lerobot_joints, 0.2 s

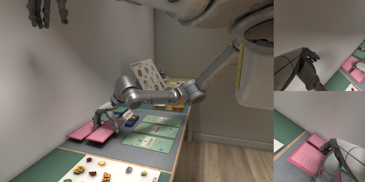R joints 38 14 -54 94 8 -80 57, 637 26 48, 0 0 -100, 99 17 0, 92, tips 10 -3 133, 25 104 136, 6 106 135, -11 103 131. L joints 77 66 -40 124 75 -101 69, 602 222 495, 0 0 -100, -100 0 0, 103, tips 9 8 133, 25 -111 135, 7 -111 135, -11 -112 131. Torso joints 783. Camera 97 542 426, 55 -79 -27, -83 -56 -4
{"right_j1.pos": 37.7, "right_j2.pos": 13.6, "right_j3.pos": -54.4, "right_j4.pos": 93.5, "right_j5.pos": 8.1, "right_j6.pos": -79.8, "right_j7.pos": 56.9, "right_grip.pos": 88, "right_thumb_x.pos": 9.9, "right_thumb_y.pos": -2.8, "right_thumb_z.pos": 133.4, "right_index_x.pos": 24.6, "right_index_y.pos": 103.9, "right_index_z.pos": 136.2, "right_middle_x.pos": 6.4, "right_middle_y.pos": 106.1, "right_middle_z.pos": 135.0, "right_ring_x.pos": -11.3, "right_ring_y.pos": 102.6, "right_ring_z.pos": 131.0, "left_j1.pos": 77.5, "left_j2.pos": 66.0, "left_j3.pos": -39.8, "left_j4.pos": 124.3, "left_j5.pos": 74.7, "left_j6.pos": -100.8, "left_j7.pos": 69.3, "left_grip.pos": 99, "left_thumb_x.pos": 9.1, "left_thumb_y.pos": 8.0, "left_thumb_z.pos": 133.3, "left_index_x.pos": 24.8, "left_index_y.pos": -110.6, "left_index_z.pos": 135.1, "left_middle_x.pos": 6.5, "left_middle_y.pos": -111.4, "left_middle_z.pos": 135.3, "left_ring_x.pos": -11.3, "left_ring_y.pos": -111.6, "left_ring_z.pos": 131.3, "t1.pos": 783.0}

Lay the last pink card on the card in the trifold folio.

{"right_j1.pos": 37.3, "right_j2.pos": 18.5, "right_j3.pos": -54.7, "right_j4.pos": 99.8, "right_j5.pos": 12.9, "right_j6.pos": -78.4, "right_j7.pos": 51.8, "right_grip.pos": 87, "right_thumb_x.pos": 9.9, "right_thumb_y.pos": -1.6, "right_thumb_z.pos": 133.7, "right_index_x.pos": 24.6, "right_index_y.pos": 102.9, "right_index_z.pos": 135.2, "right_middle_x.pos": 6.4, "right_middle_y.pos": 106.4, "right_middle_z.pos": 134.9, "right_ring_x.pos": -11.3, "right_ring_y.pos": 102.1, "right_ring_z.pos": 131.2, "left_j1.pos": 76.1, "left_j2.pos": 64.1, "left_j3.pos": -41.8, "left_j4.pos": 124.7, "left_j5.pos": 71.5, "left_j6.pos": -100.0, "left_j7.pos": 71.0, "left_grip.pos": 97, "left_thumb_x.pos": 8.9, "left_thumb_y.pos": 7.2, "left_thumb_z.pos": 134.3, "left_index_x.pos": 24.9, "left_index_y.pos": -110.4, "left_index_z.pos": 136.1, "left_middle_x.pos": 6.5, "left_middle_y.pos": -110.2, "left_middle_z.pos": 135.3, "left_ring_x.pos": -11.3, "left_ring_y.pos": -111.2, "left_ring_z.pos": 131.3, "t1.pos": 782.9}
